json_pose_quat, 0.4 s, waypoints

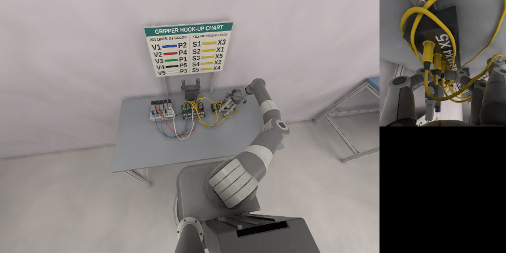R 694 -230 907, 20 66 -73, -95 32 3, 6, tips 0 -17 157, 30 107 170, 0 13 159, -30 106 172. Base. Camera 5 147 1762, 51 -8 -86, -15 -99 0
{"arm": {"position": [0.694, -0.230, 0.907], "rotation": [0.290, -0.536, 0.760, 0.227], "gripper": 0.006, "thumb": [0.000, -0.017, 0.157], "index": [0.030, 0.107, 0.170], "middle": [0.000, 0.013, 0.159], "ring": [-0.030, 0.106, 0.172]}, "base": [0.000, 0.000, 0.000]}

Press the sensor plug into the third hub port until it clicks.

{"arm": {"position": [0.694, -0.230, 0.909], "rotation": [0.289, -0.536, 0.760, 0.229], "gripper": 0.000, "thumb": [0.000, 0.000, 0.148], "index": [0.030, 0.099, 0.174], "middle": [0.000, -0.013, 0.143], "ring": [-0.030, 0.108, 0.170]}}
